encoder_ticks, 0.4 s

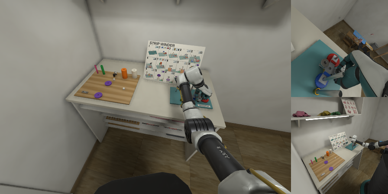R joints 50 12 53 -29 -101 89, 560 -451 48, 0 0 -100, -24 -97 0, 10, tips 13 29 124, 15 63 125, 7 44 66, -10 40 58, -21 39 53. Torso joints 317. Base. Head -8 43. Camera 101 -15 598, 68 -10 -72, -14 -99 1
2614,2188,2649,1718,894,3063,10,13,29,124,15,63,125,7,44,66,-10,40,58,-21,39,53,317,0,0,2048,1956,2538

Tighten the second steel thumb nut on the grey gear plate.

2674,2181,2539,1713,867,3185,0,18,47,118,18,46,120,7,45,63,-10,41,57,-20,40,52,317,0,0,2048,1956,2538
